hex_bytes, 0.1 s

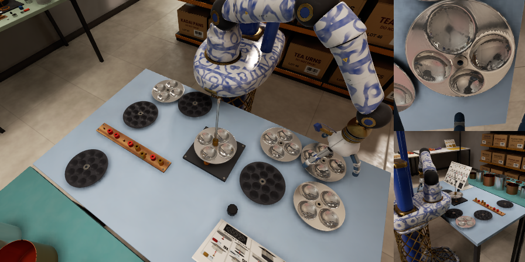R 459 690 357, -1 100 1, 95 0 31, 142, tips 0 -95 139, 84 49 137, -83 48 138. Base. Camera 1515, -2 82 58, 100 3 0

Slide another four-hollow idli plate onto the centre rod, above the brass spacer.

80A80885C80080080000080082F8147BC7D982883B7E681A800800800
